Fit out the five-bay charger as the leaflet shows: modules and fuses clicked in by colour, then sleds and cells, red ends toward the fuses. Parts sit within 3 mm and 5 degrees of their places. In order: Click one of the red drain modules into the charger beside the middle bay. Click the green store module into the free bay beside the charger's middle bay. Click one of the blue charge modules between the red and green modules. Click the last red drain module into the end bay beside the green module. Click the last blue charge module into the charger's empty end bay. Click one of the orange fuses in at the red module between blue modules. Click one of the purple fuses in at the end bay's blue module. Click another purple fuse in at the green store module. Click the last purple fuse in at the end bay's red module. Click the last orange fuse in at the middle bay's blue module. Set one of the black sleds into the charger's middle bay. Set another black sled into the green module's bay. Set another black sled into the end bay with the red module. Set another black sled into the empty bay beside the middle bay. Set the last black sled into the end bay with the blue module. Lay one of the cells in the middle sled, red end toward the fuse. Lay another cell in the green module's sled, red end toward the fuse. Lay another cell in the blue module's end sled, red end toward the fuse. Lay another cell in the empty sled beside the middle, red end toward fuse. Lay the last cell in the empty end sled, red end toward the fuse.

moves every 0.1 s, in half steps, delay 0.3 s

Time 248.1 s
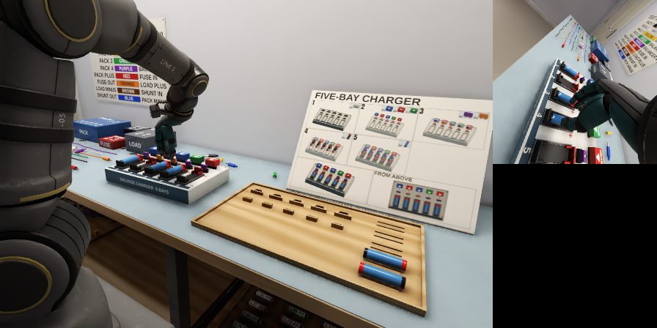C519 R455550414500600500439500579029t512519604i517560605m503560605e445484323

R631500417500542500500
R631500417499542498500
R629500418497542499500
R629500418497540499500
R629500418498540501500
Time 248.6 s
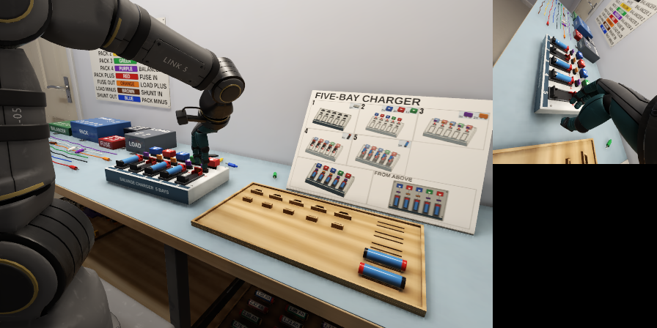C519 R480550398499600501462499593029t512519604i517560605m503560605e439484321

R631500417500542500500
R629500418500542500500
R629500418499542498500
R629500418499542498500
R629500418499542498500
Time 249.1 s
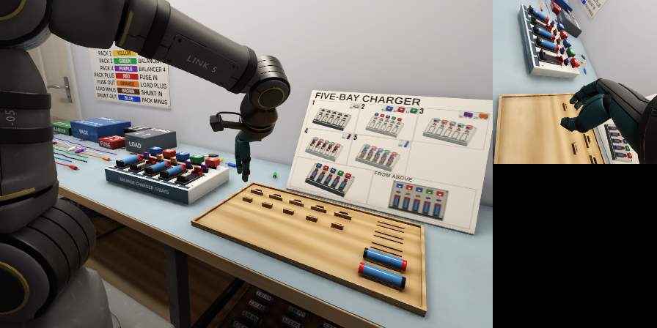C519 R504550382499600501489499599029t512519604i517560605m503560605e445484319

R629502418499542498500
R631506417499542498500
R630512419500542500500e575520475
R628520420498540501500
R624532422500542500500
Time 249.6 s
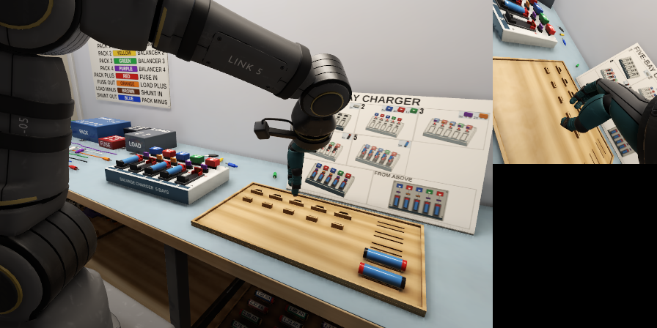C519 R529550366500600501516499599029t512519604i517560605m503560605e456486317

R619548425499542498500
R600564436499538498500
R571572454499530498500
R542564473499520498500
R521542488
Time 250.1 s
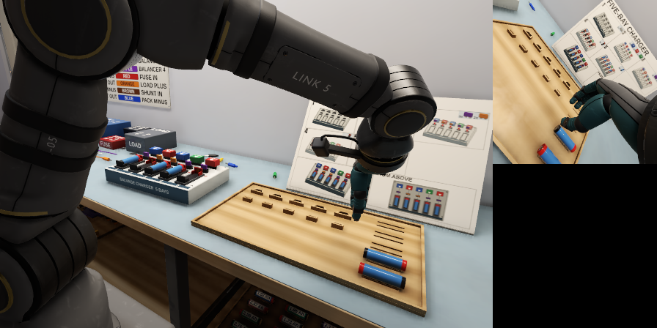C519 R553555351500600500542500591029t512519604i517560605m503560605e471491312

hold
R502508499500502500500
hold
hold
hold
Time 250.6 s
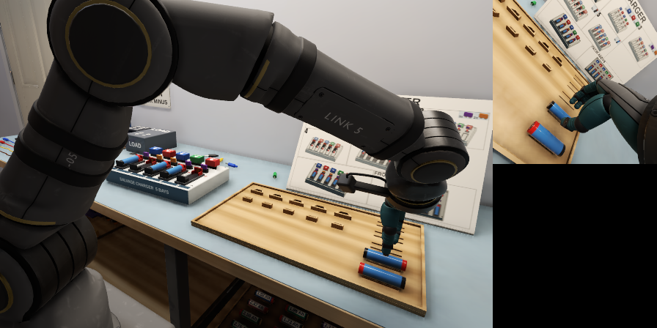C519 R560564346500600500552500585029t512519604i517560605m503560605e475494311

R501508502
R501520502500498500500
R501530502
R501534502
R501530502
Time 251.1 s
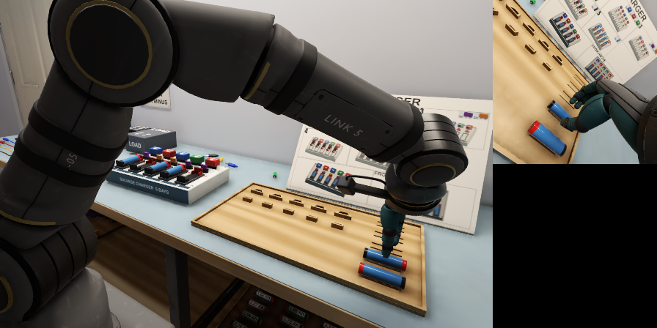C519 R560565346500600500553500585029t512519604i517560605m503560605e476494311

R501522502
hold
hold
hold
hold
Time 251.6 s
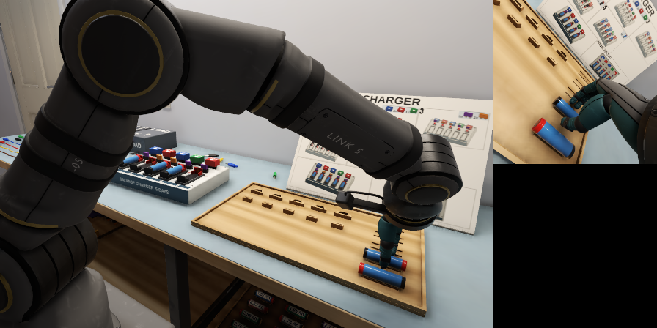C519 R560571346500600500552500585029t512519604i517560605m503560605e477496311

Rt500503500i500498500m500498500
Rt500509500i500493500m500493500
Rt500507500
Rt501505499i500498500m500499500
Rt500501500i500499500m500499500
Rt500499500i500496500m500496500
Rt500498500m500496500
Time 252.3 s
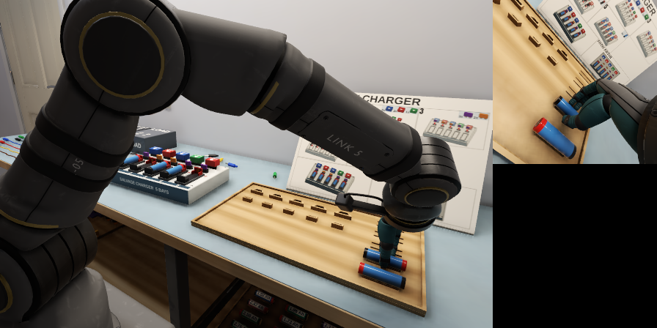C519 R560571346500600500552500585017t512525604i517555605m503554605e477496311

Ri500495500m500496500
Rt501505499i500499499m501500500
Rt501510498i500495498m501498499
Rt501516496i500492497m501497498
Ri500491497m500495498
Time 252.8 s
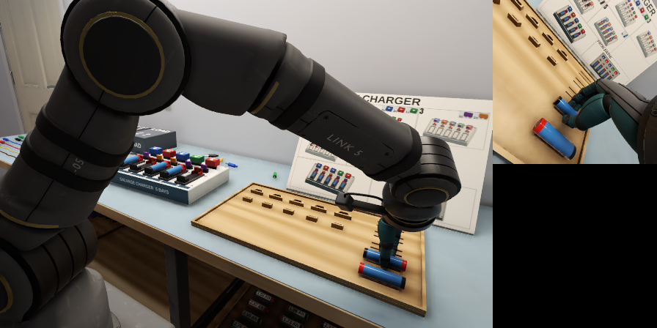C519 R560571346500600500552500585016t512523604i517552606m503552605e478496311

R500496500i500490497
R498478501m500494498
R495454504500498500500t501513496
R481422520499488498500m500495498
R461402539499474498500
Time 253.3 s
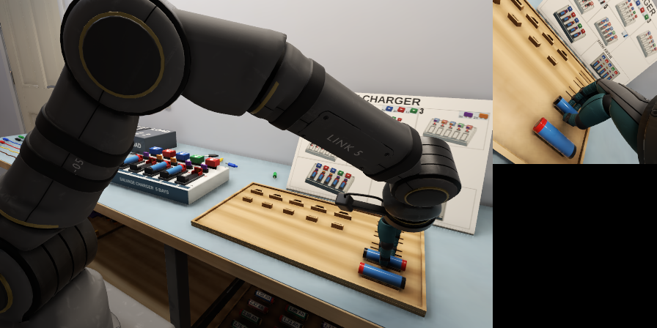C519 R560571346500600500552500585013t513526604i518552605m504553605e477495311

R433404564499464498500
R410420581499456498500
R395444595499454498500
R384462600499452498500
R381476602499454498500
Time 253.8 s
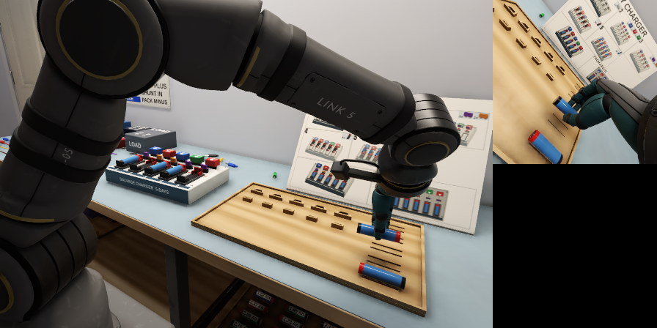C519 R554556352501600500541500591013t513526604i518551605m503552605e470491313

R376486602499454498500
R375492600499454498500
R373498597499452498500
R373498595501452497500
R370500594501452497500
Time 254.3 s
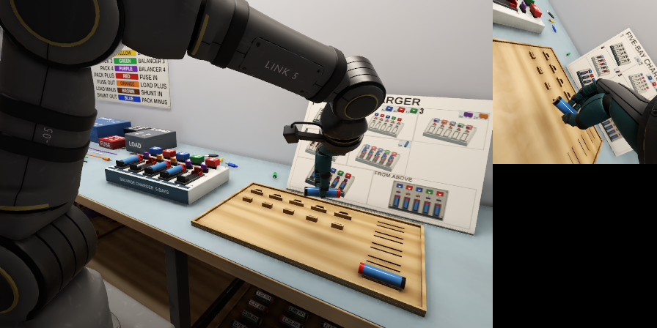C519 R532550371503600500511500599013t513526604i518551605m503552605e459486318

R369500592501452497500
R366500591501454497500t502514495i499491497
R367500589502454499500
R365500588502454499500
R366500585502454499500
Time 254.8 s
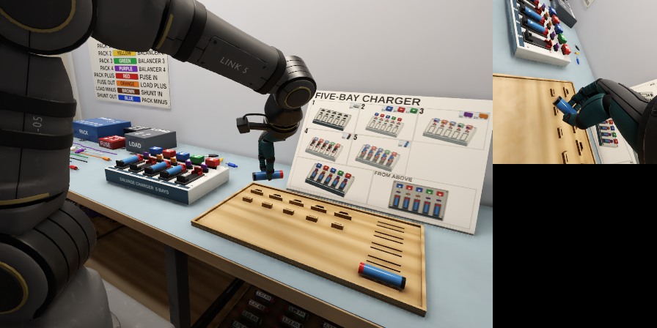C519 R508550390505600501480500598013t513526604i518551605m503552605e451485321

R362498582501452497500
R361498580501452497500
R359498577502452499500
R360500574502454499500
R360500572502454499500e537512531
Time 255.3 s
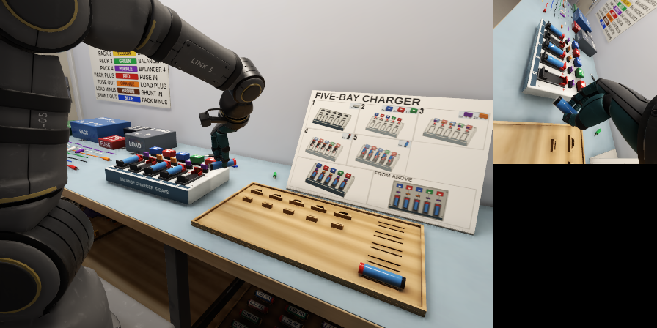C519 R482550406506600503451500587013t513526604i518552605m503552605e449485323

R359500571504454498500
R358498569504454498500
R357500567504452500500
R360506563504454500500
R379520554503462501500
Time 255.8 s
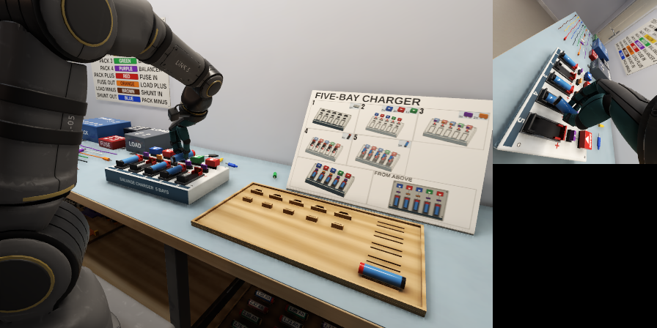C519 R455550421506600506427501568013t513526604i518552605m503552605e455487329

R408530540502472499500
R442528523502482499500
hold
hold
R498502501
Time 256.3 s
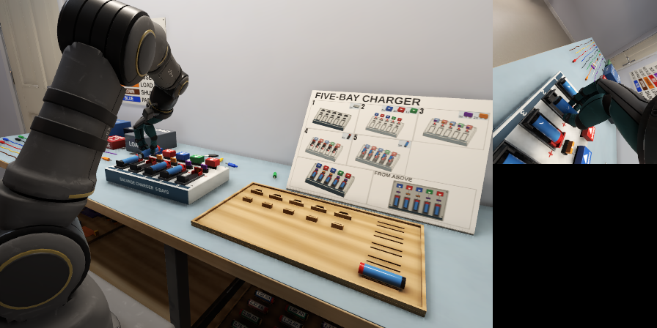C519 R431553432505599509412500547013t513526604i518552605m503552605e460493342

hold
hold
hold
hold
R504498498
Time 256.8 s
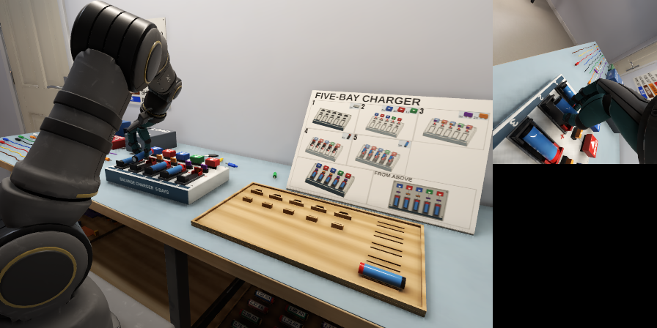C519 R428554433505599510410500544013t513526604i518552605m503552605e460493343

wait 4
R500502500498502501500
R501508502496504502500
R500510500
R499510498
R499508494
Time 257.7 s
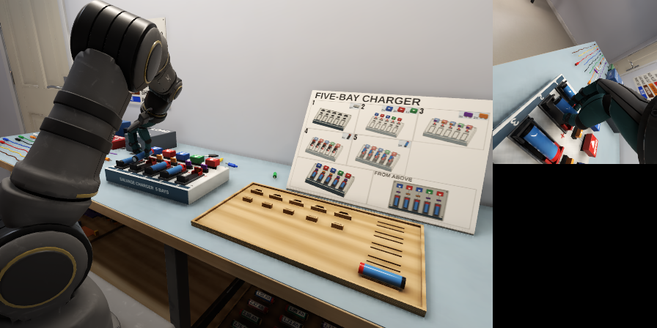C519 R429554433505599509410500544013t513526604i518552605m503552605e460493343

R498504492
R499504494
R500504496498500501500
R500508500496500502500
R501510502494500505500
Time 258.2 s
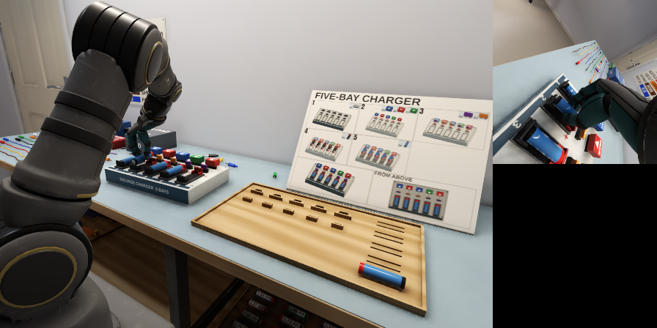C519 R428556432504600508411500546013t513526604i518552605m503552605e460493343

R503514505490500507500
R505516506488500508500
R504516505487500506500
R504514503491500504500
R503510501
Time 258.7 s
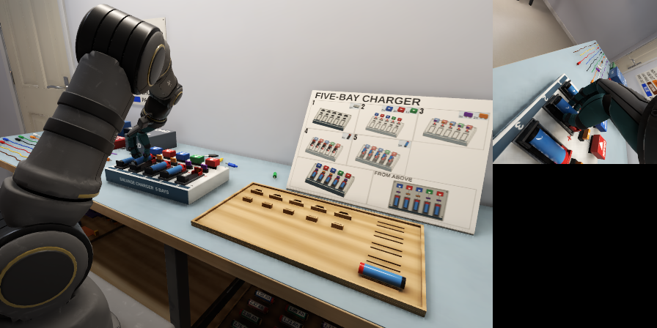C519 R428558432502600505411500546013t513526604i518552605m503552605e461495345

R503506501496500502500
hold
hold
hold
Rt501511497i499494498m500497499
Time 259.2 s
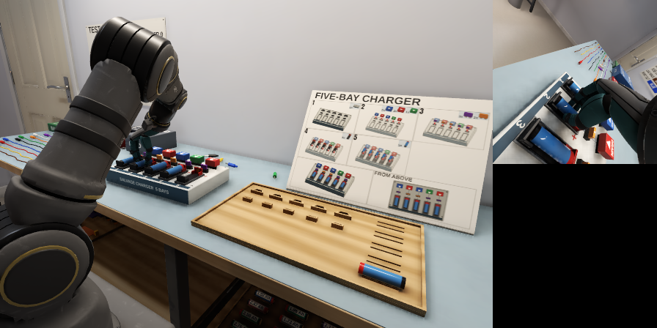C519 R428561432500600499411500546013t513526604i518552605m503552605e463497348

Rt500504499i500498499m500499499
R502498499t500499500i500501500m500501500
Rt500499500i500501500m500501500
Rt500498500i500502500m500502500
Rt500498500i500502500m500503500
Rt500494500i500506500m500506500
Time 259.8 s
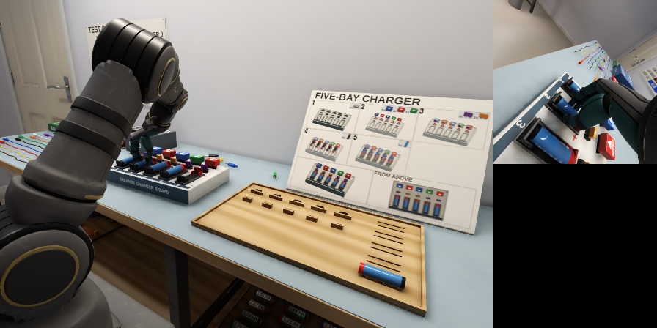C519 R428561432499600499411500546016t513524604i518553605m503553605e463497348

Ri500506500m500506500
hold
hold
hold
hold
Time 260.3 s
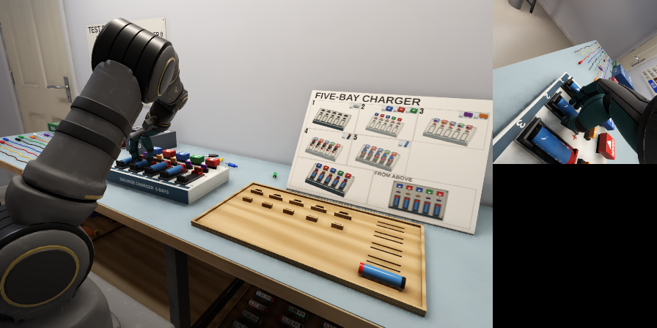C519 R428561432499600499411500546028t513519604i518560605m503560605e463497348

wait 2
R500498500
R500492500
R502482499
R502468499
R505454497
R524446482500508500500
R549446463500516500500
R580458439500528500500
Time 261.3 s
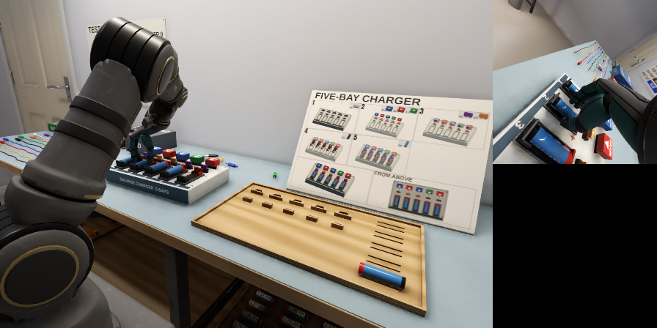C519 R428558432499600499411500546029t513518604i518560605m503561605e462496347

R601474424500536500500
R614488414500542500500
R620496409500544500500
R622500408500544500500
R622500408500544500500
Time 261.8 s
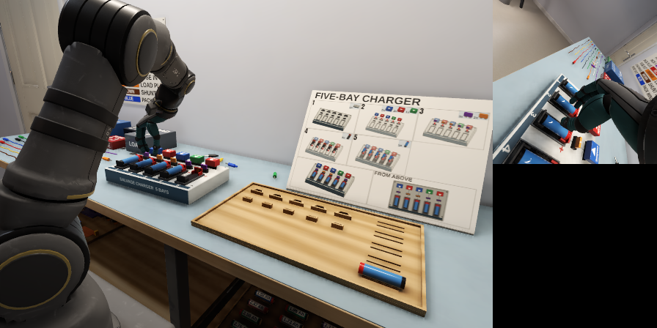C519 R440550424499600500418500558029t513518604i518560605m503561605e457488333

R622500408500544500500
R622500408500544500500
R620498409498544501500
R622498408497544499500
R620500409497544499500
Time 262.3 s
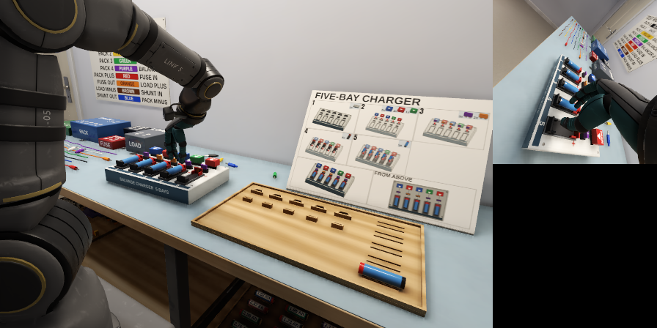C519 R463550406499600500438499579030t513518604i518560605m503561605e442484322

R622500408499544498500
R620500409499544498500
R622500408500544500500
R622500408500544500500
R622500408500544500500
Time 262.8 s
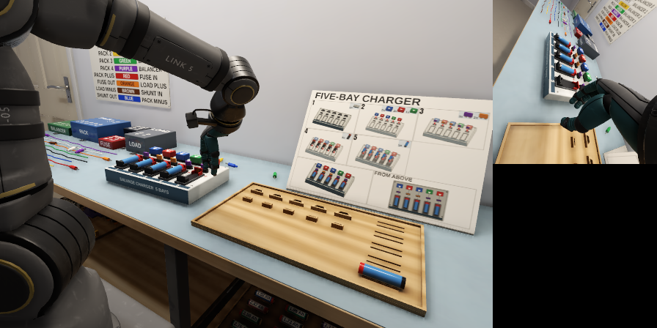C519 R486550388499600500464499593030t513518604i518560605m503561605e438484320

R622500408497544499500
R620500409497546499500
R622500408497546499500
R622502408499546498500
R622504408499544498500
